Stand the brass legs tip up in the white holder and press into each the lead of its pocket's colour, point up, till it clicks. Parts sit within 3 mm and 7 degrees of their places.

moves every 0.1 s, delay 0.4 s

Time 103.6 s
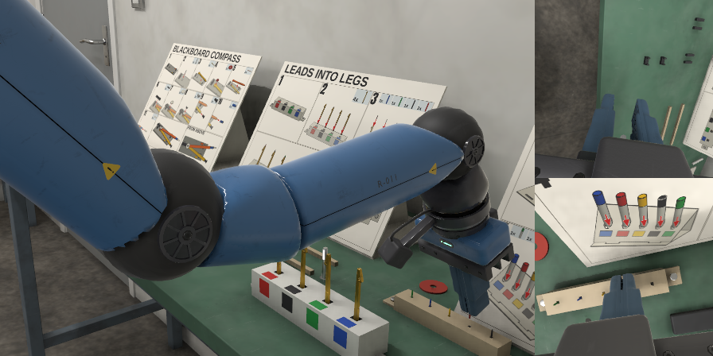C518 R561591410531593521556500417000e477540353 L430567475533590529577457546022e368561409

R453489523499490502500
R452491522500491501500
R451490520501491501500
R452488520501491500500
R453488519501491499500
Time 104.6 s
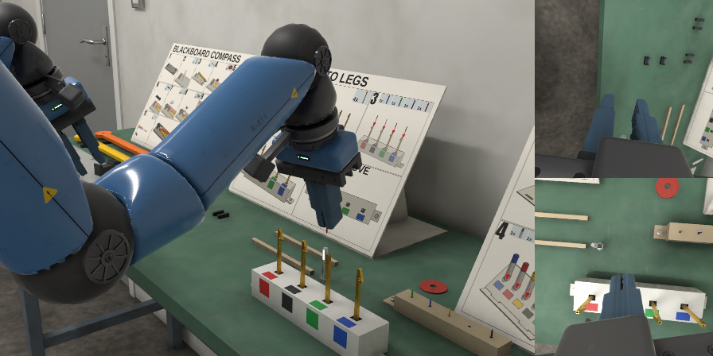C518 R517573432523593528579500438001e459547358 L430567475533590529577457546022e368561409

R497501501
hold
hold
R500500500
R500501501
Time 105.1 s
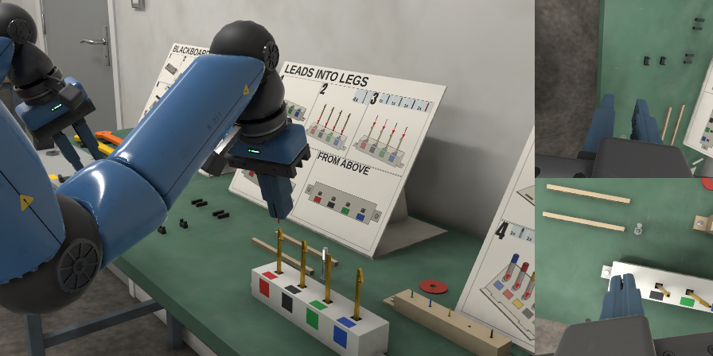C518 R504572438520593531584500446001e452550358 L430567475533590529577457546022e368561409

R501503501
R501504501
R501504500
R500503500
R500503500
R499504500
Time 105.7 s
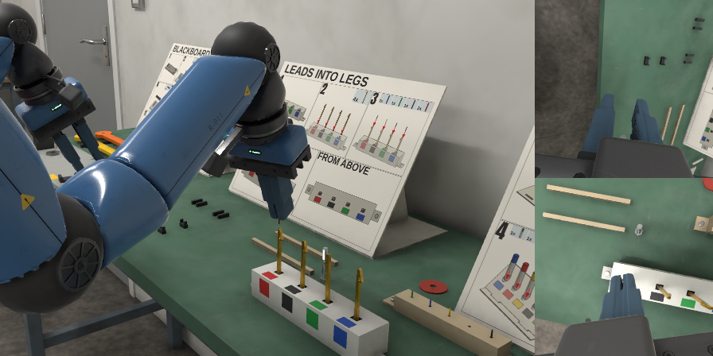C518 R504573438520593531584500446001e453550358 L430567475533590529577457546022e368561409

R499505499500500500514
R499503499500500500508
hold
hold
hold
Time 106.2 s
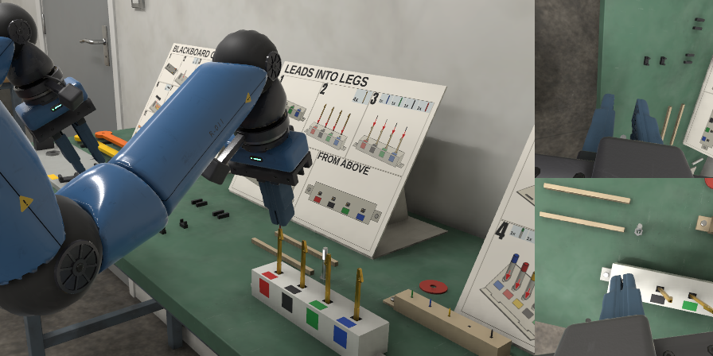C518 R504575438520593531584500446001e452550357 L430567475533590529577457546022e368561409

hold
R500499500
R500498500
R500496500
R501496500
R502496499
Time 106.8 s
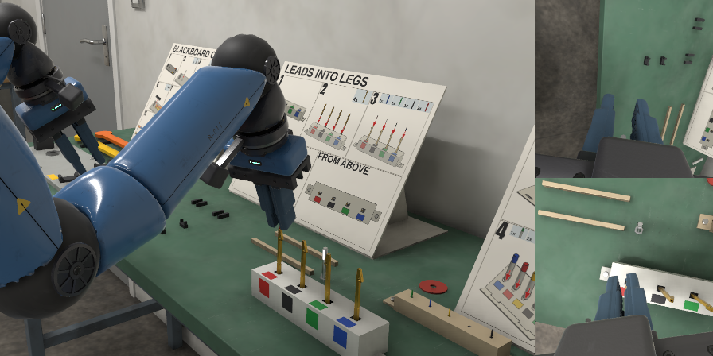C518 R504576438520593531584500446008e452550357 L430567475533590529577457546022e368561409

R502498497
R503500496
R502502497
R501503499
R500503500
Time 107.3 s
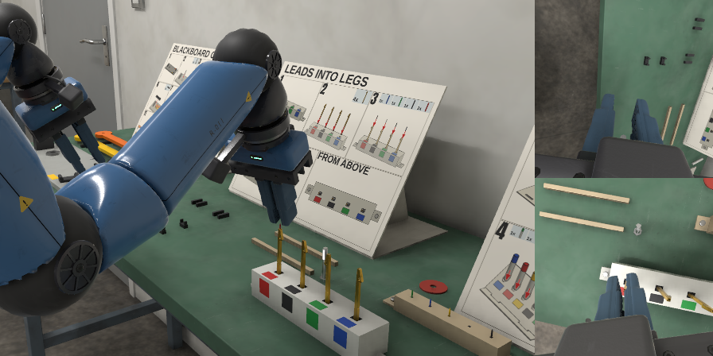C518 R505574438520593531584500446008e452550357 L430567475533590529577457546022e368561409

R500502500
hold
hold
hold
R501500499500500500505
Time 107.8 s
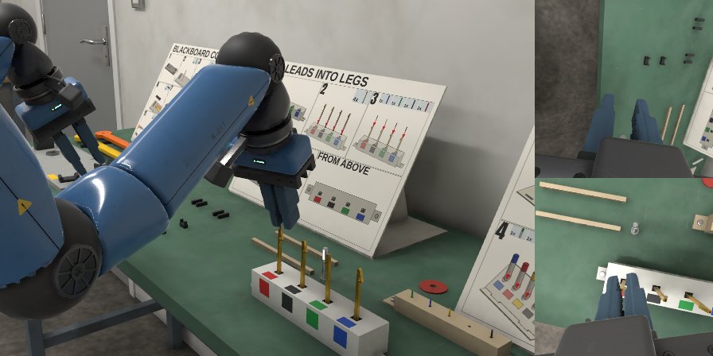C518 R505575437520593531584500446008e452550356 L430567475533590529577457546022e368561409

R505496498
R513491495499502499500
R529493488499506499500
R544499480499509499500
R553506474499511500500
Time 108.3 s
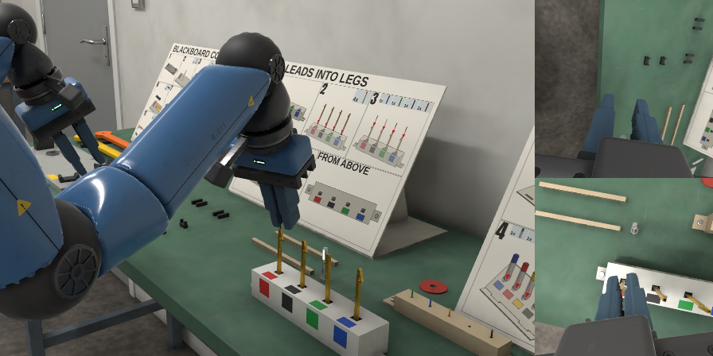C518 R505575437520593531584500446008e452550356 L430567475533590529577457546022e368561409

R557510471499512501500
R557513470499513501500
R556513469499513500500
R556513468500512499500
R555513469500512499500
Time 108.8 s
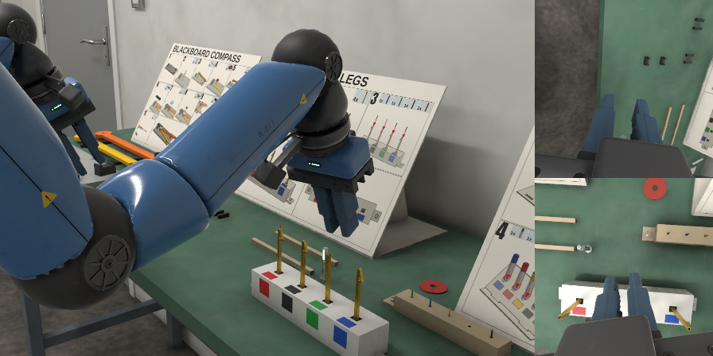C518 R526575427525593526575499434013e460548356 L430567475533590529577457546022e368561409

R548515473501511499500
R540518477502509499500
R526520484502506499500
R513518492501503499500
R504511497
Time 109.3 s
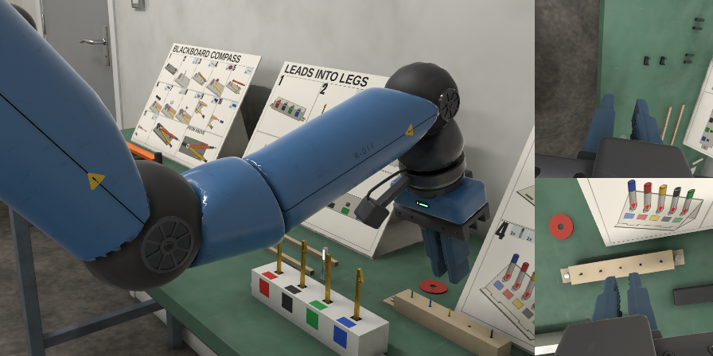C518 R557583410529594519558499419013e474542353 L430567475533590529577457546022e368561409

hold
hold
hold
R500505501501501500500
R500510501
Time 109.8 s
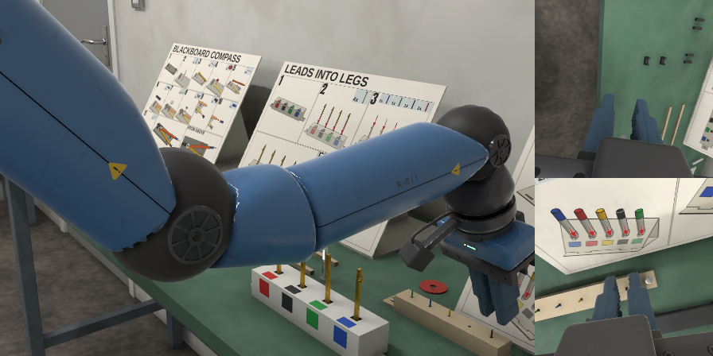C518 R567591403532593519552500415013e479539351 L430567475533590529577457546022e368561409

R500511500
R500509500
R500507500
R500504500
R499502500
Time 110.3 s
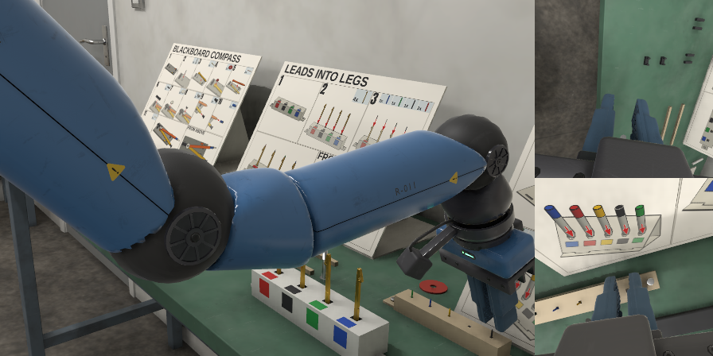C518 R567594404532593520551501414013e479539351 L430567475533590529577457546022e368561409

hold
R500500500500500500487
hold
hold
hold
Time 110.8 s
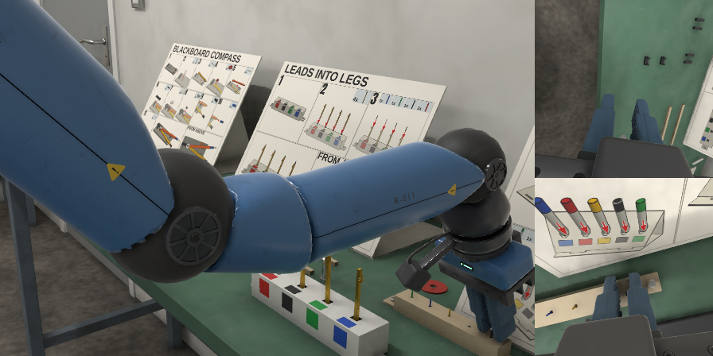C518 R566597404532593520551501414013e479539351 L430567475533590529577457546022e368561409

hold
hold
hold
hold
R499498500
R499495500
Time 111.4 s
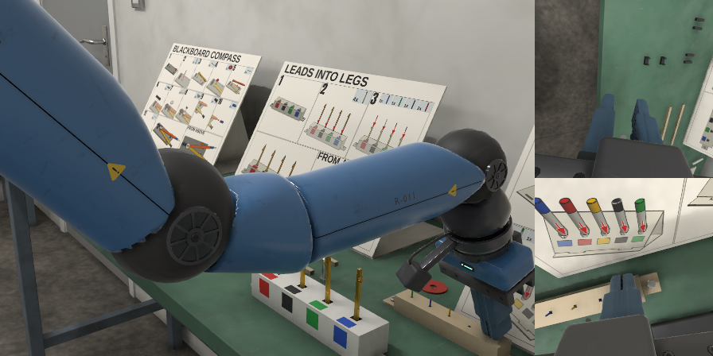C518 R567597403532593520551501414001e479539351 L430567475533590529577457546022e368561409

R499491500
R498486501
R493477504499498500500
R485471508498497501500
R474471513498495502500
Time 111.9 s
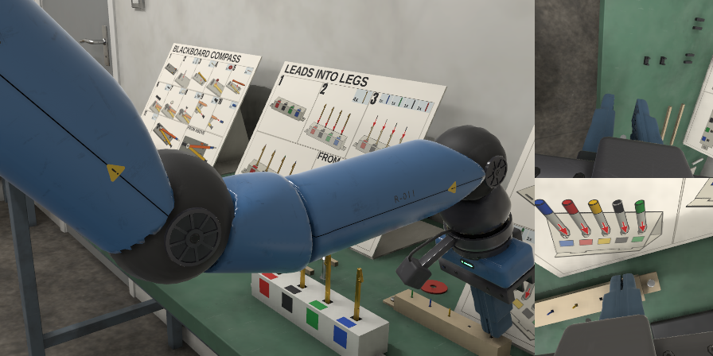C518 R567596403532593520551500414001e479539351 L430567475533590529577457546022e368561409

R464475518498493502500
R458481520499492502500
R455487520500491501500
R455489520501491500500
R454489519501491499500
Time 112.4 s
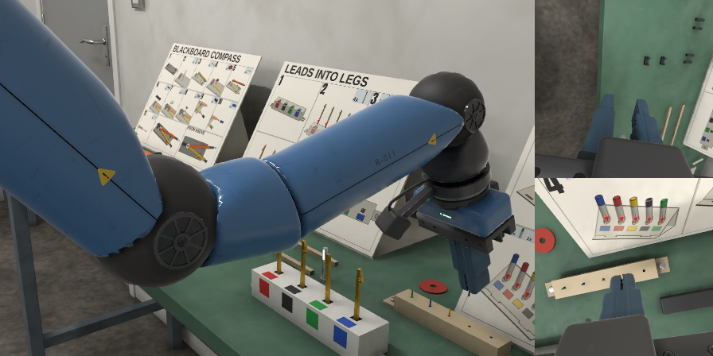C518 R558582408529594519556499417001e476541352 L430567475532590529577457546022e368561409

R453489518501491499500
R454490518501491499500
R457492518501492500500
R460495516501492500500
R469500512501494500500
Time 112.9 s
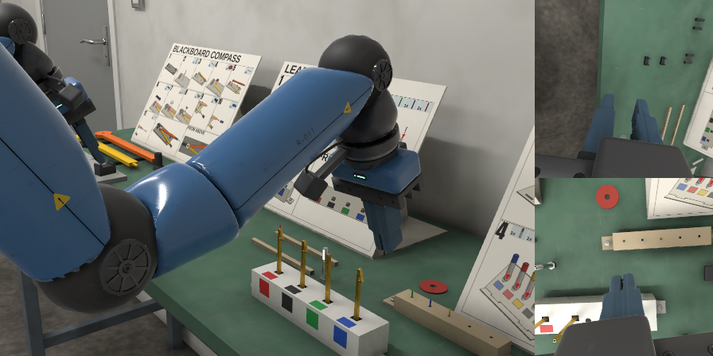C518 R534575419526593524569499428001e465547353 L430567475532590529577457546022e368561409

R479503509501496500500
R490503504
R497501501500499501500
hold
hold
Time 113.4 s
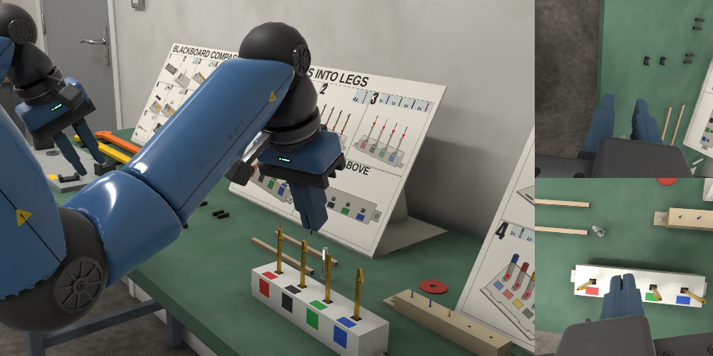C518 R513572427524593529578500438001e455551353 L430567475533590529577457546022e368561409

hold
R501500500
R502502500
R501503500
R500504500
R500504500
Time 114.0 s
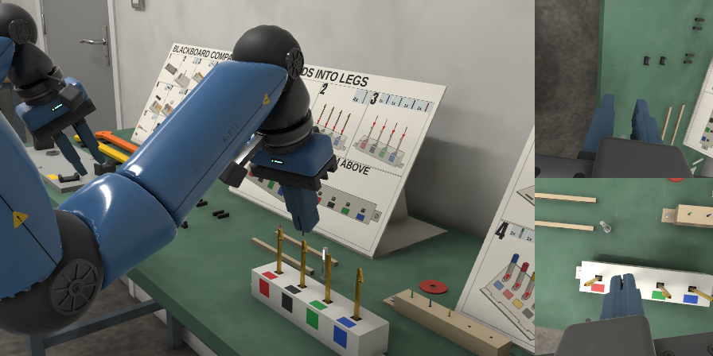C518 R512573428523593530579500439001e454551353 L430567475533590529577457546022e368561409

R499504500
R499504500
R499503500500500500514
R499502499500500500508
hold
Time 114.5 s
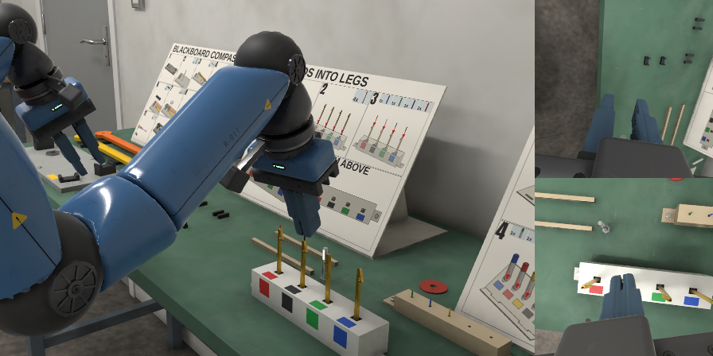C518 R512575428523593530579500439001e454551353 L430567475533590529577457546022e368561409

hold
R500498500
R500496500
R500495499
R500495498
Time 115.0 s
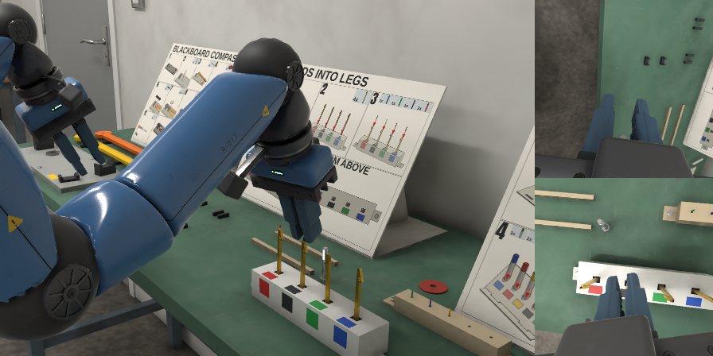C518 R512576428523593530579500439008e453552352 L430567475533590529577457546022e368561409

R501497497
R503499497
R502501497
R501503498
R500503499
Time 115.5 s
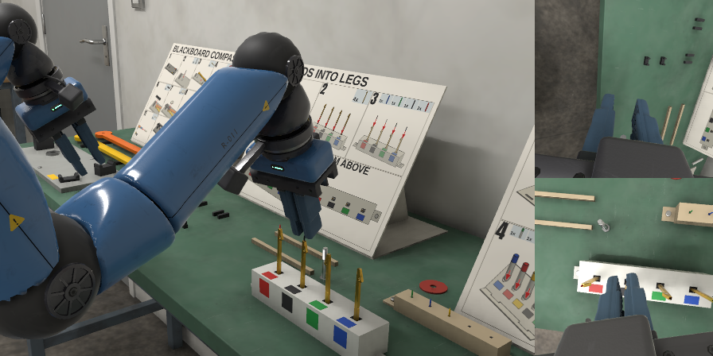C518 R512575428523593530579500439008e453552352 L430567475533590529577457546022e368561409

R500502500
R500502500
hold
hold
hold
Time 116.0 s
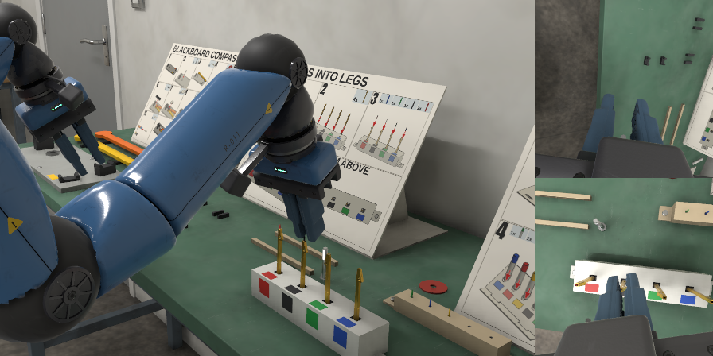C518 R513575427523593530579500439008e453552351 L430567475533590529577457546022e368561409

hold
R505496501500499500505
R512492502500498500500
R527498504500495500500
R541509506500492501500
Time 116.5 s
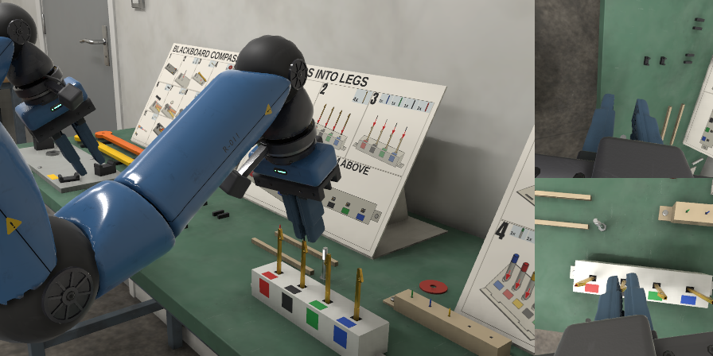C518 R513575427523593530579500439008e453552351 L430567475533590529577457546022e368561409

R550518506499490502500
R553522504498489501500
R549523501500489499500
R540521500502491498500
R526520499502495498500
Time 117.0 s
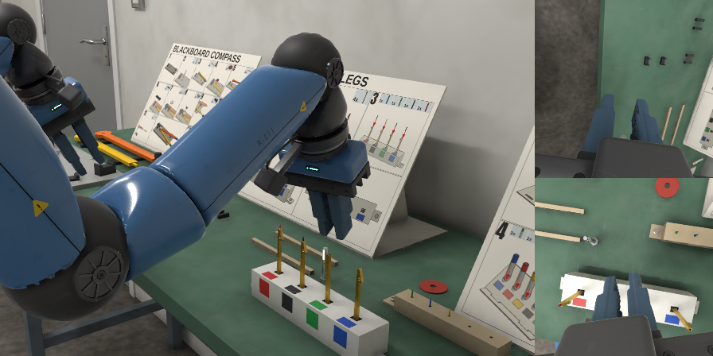C518 R524576428520593531583501445013e461548355 L430567475533590529577457546022e368561409

R513518498501497499500
R504511499
R501503500500500499500
hold
hold
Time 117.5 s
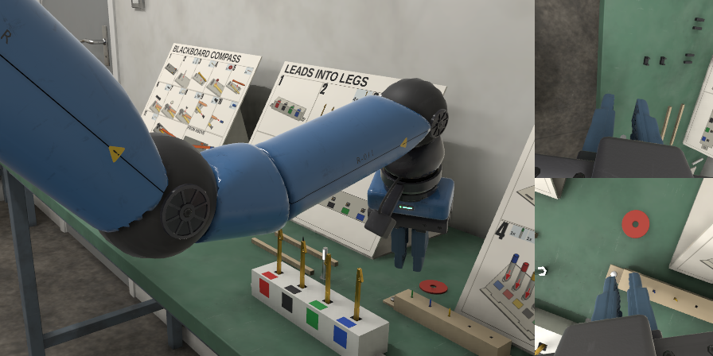C518 R547588429514593534591501460013e476538359 L430567475533590529577457546022e368561409

R500505500
R500510500
R499510500
R499508500
R500507499
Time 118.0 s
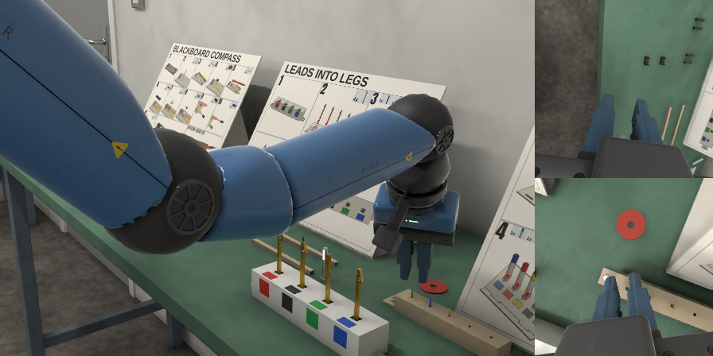C518 R548591429515593534592500461013e477537359 L430567475533590529577457546022e368561409

R500506499
hold
hold
R500500500500500500487
hold
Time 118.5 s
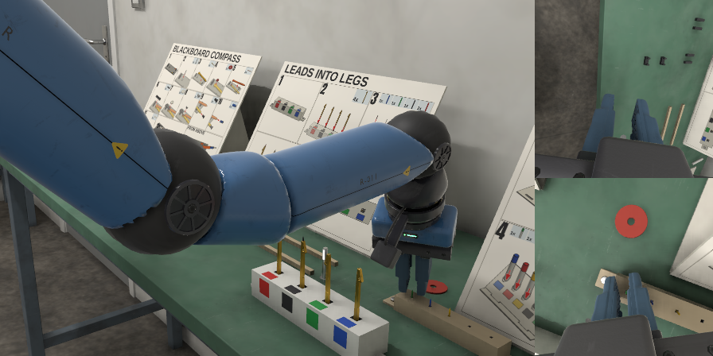C518 R548596429515593534592500461013e477537359 L430567475533590529577457546022e368561409

hold
R500499500
hold
hold
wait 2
R500498500
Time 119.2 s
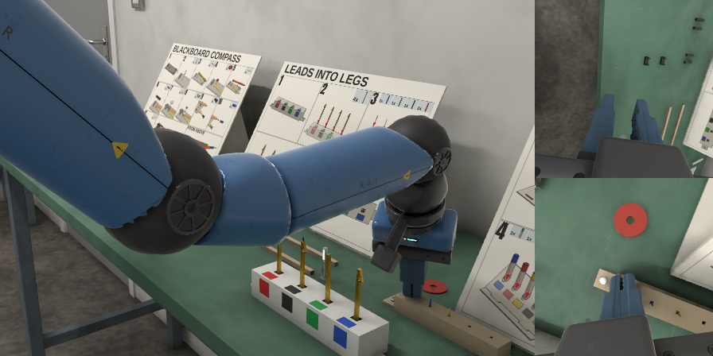C518 R548597428515593534592500461001e477537359 L430567475533590529577457546022e368561409

R500495500
R500491500
R499487500
R494480499499503499500
R487473497499506499500
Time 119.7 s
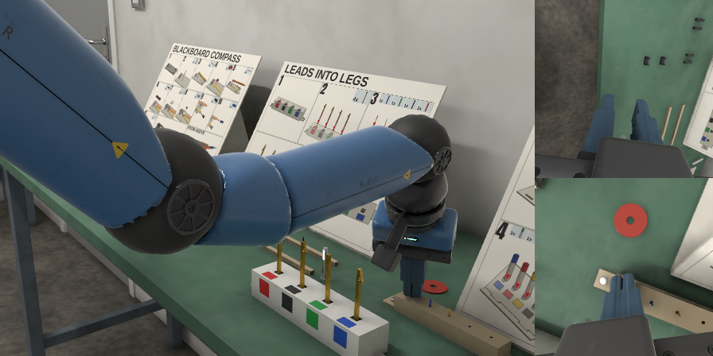C518 R548596429515593534592500461001e477537359 L430567475533590529577457546022e368561409

R479470493499509499500
R472471488500512499500
R466474486500513500500
R463478486500512501500
R464482486500510501500
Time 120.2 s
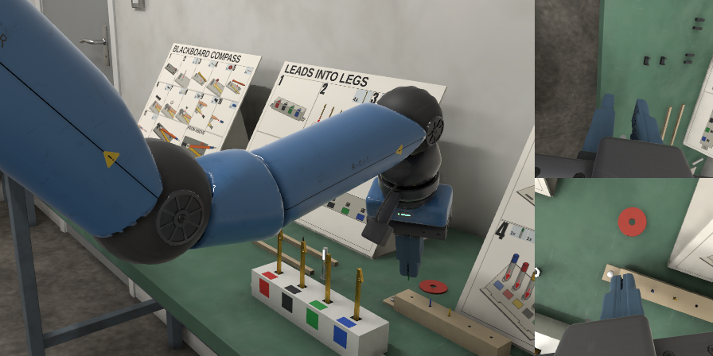C518 R545587428517593533590499456000e474540358 L430567475532590529577457546022e368561409

R467487487501509501500
R474494490501507501500
R482501492500505501500
R491502496
hold
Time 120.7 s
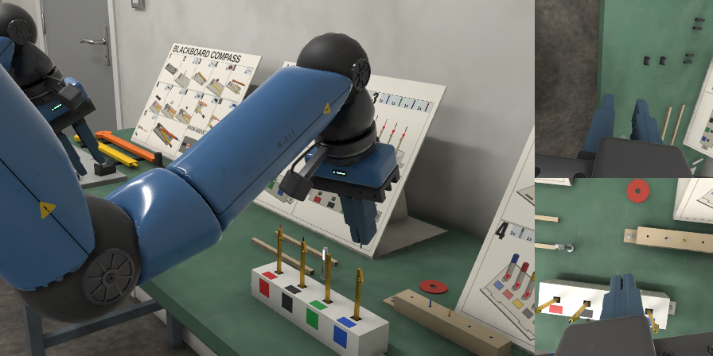C518 R527574421524593529579499438000e460549352 L430567475533590529577457546022e368561409

R500500500
hold
hold
R500501499
R499502499
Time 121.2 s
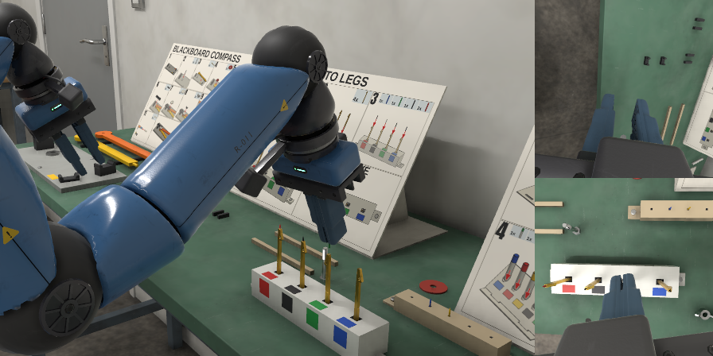C518 R519573418526593528573500432001e455553349 L430567475533590529577457546022e368561409

R499503499
R500504500
R500504500
R500504500
R500504500
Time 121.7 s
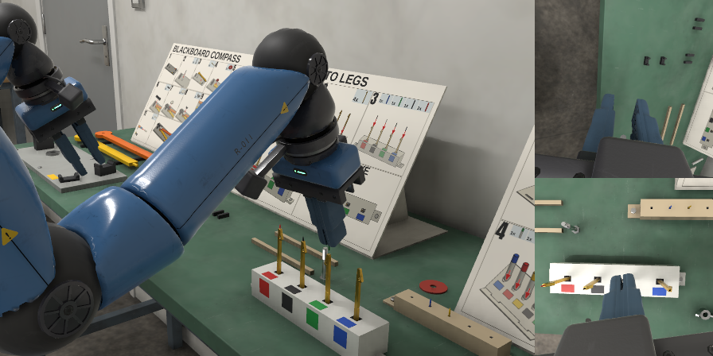C518 R519573417526593527574500432001e455553348 L430567475533590529577457546022e368561409

R501504500500501500514
R501503500500501500508
hold
hold
hold
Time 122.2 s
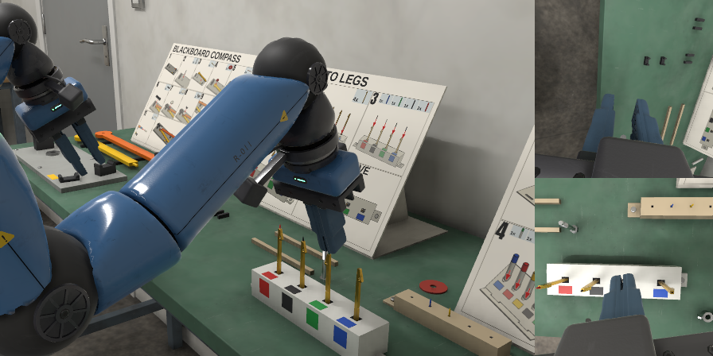C518 R519576418526593527573500432001e454553348 L430567475533590529577457546022e368561409

R499497499
R500496499
R501496499
R501496498
R501498497
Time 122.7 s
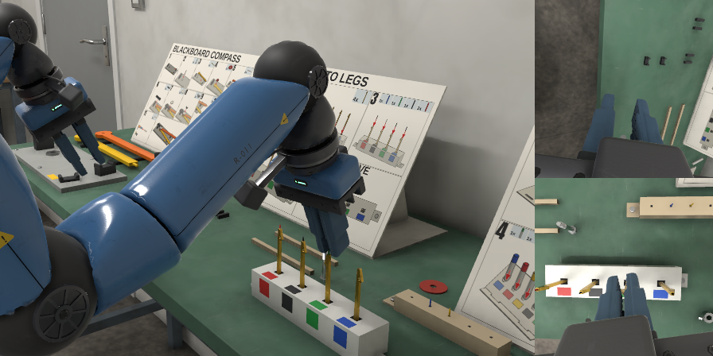C518 R519576418526593527573500432008e454553348 L430567475533590529577457546022e368561409

R502500497
R502501498
R501502499
R500503499
hold
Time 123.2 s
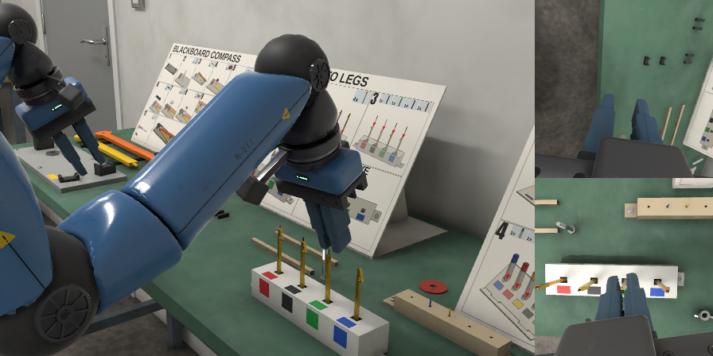C518 R520575416526593527573500432008e454553348 L430567475533590529577457546022e368561409

R499502500
R500502500
hold
hold
R504497501500499501505
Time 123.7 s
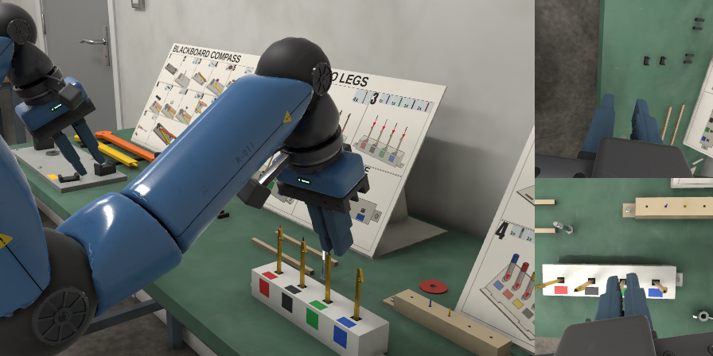C518 R520575416526593527573500432008e454553347 L430567475533590529577457546022e368561409

R510494503
R525499507500499500500
R539509510500498500500
R547518511500497500500
R549523510500497500500
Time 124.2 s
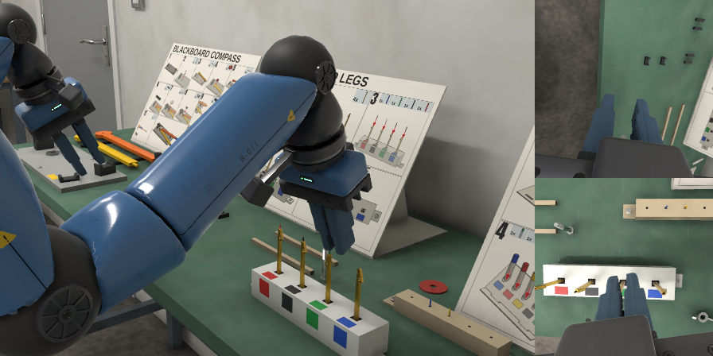C518 R521574416525593528574501432008e455553347 L430567475533590529577457546022e368561409

R545523507500497500500
R537521505500498499500
R524519503
R512517501501499499500
R504510500
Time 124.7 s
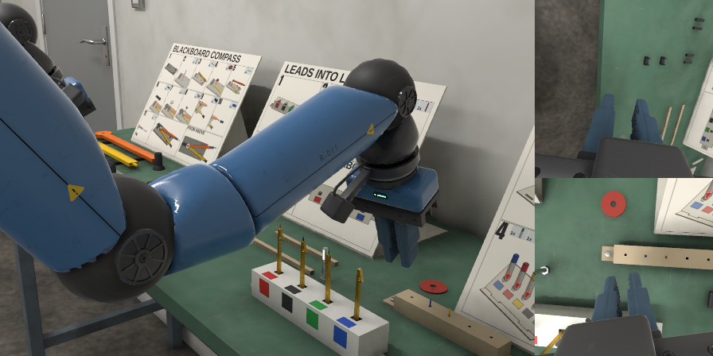C518 R543583421523593528576501436013e468545354 L430567475533590529577457546022e368561409

hold
R500500500
hold
R500501500
R500505500
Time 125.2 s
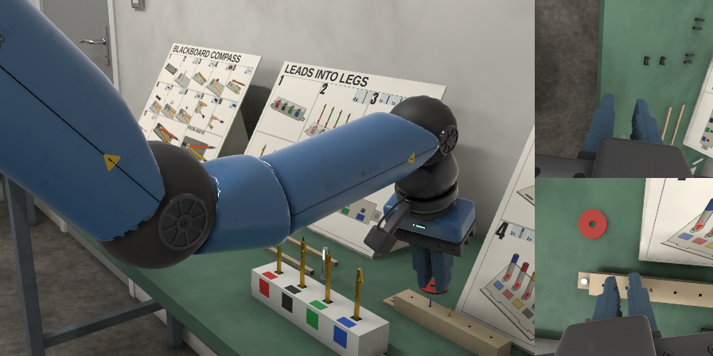C518 R553591422523593529578501437013e476539356 L430567475533590529577457546022e368561409

R500509500
R500510500
R500509500
R499508500
R500505500
R500502500
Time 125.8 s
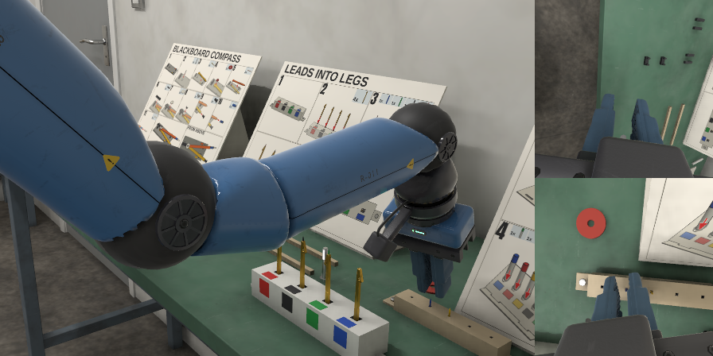C518 R553593422523593529578500437013e476539356 L430567475533590529577457546022e368561409

hold
R499500500499500500487
hold
hold
hold
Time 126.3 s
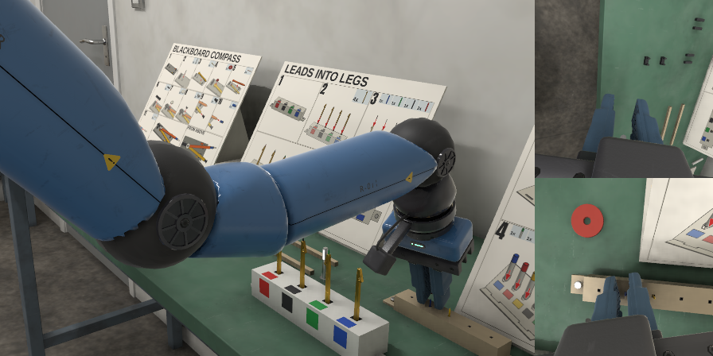C518 R553597422523593529578500437013e476539356 L430567475533590529577457546022e368561409

hold
hold
hold
hold
R500498500
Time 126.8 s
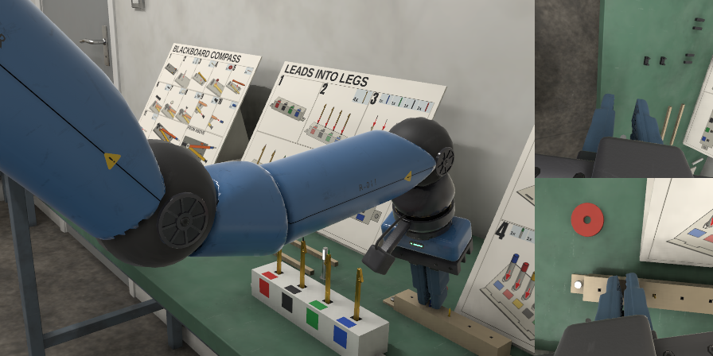C518 R553597422523593528578500437002e476539357 L430567475533590529577457546022e368561409

R500495500
R500490500
R498484499
R489474495501502498500
R480467491502504497500
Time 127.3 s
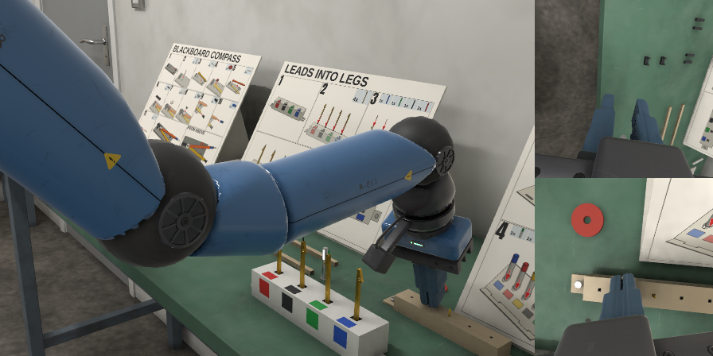C518 R553596422523593529578500437001e476539357 L430567475533590529577457546022e368561409

R471465484502506498500
R464467479501507499500
R462473477499507501500
R463479477498507503500
R470490481498505503500
